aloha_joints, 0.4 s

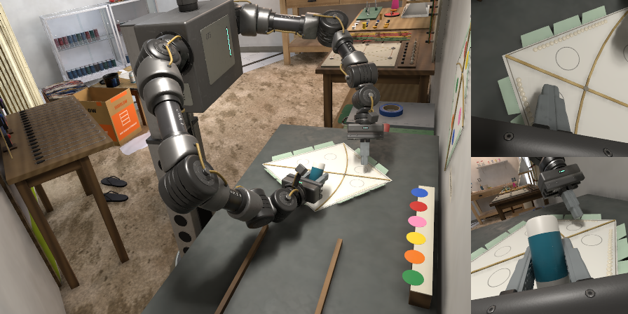R joints 50 50 -108 98 24 24 -127, 465 -138 62, 32 94 -12, 95 -33 0, 35. L joints 82 13 -117 75 -27 11 73, 588 -2 38, 6 -57 -82, -99 -11 0, 0. Torso joints 753. Base. Camera 651 -1077 713, -38 78 -50, 92 36 -14
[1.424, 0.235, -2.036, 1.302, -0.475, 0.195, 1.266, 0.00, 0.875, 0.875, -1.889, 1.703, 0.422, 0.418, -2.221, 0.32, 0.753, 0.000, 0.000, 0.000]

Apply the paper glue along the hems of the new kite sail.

[1.374, 0.202, -2.043, 1.201, -0.457, 0.222, 1.233, 0.00, 0.875, 0.875, -1.888, 1.701, 0.422, 0.420, -2.220, 0.00, 0.753, 0.000, 0.000, 0.000]
